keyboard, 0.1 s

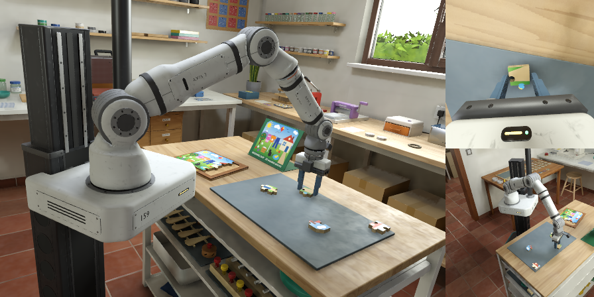R 339 479 1070, 0 100 0, 75 1 -66, 50. Base. Camera 507, 2 31 95, 100 -8 0

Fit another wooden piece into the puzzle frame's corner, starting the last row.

> d1 x40
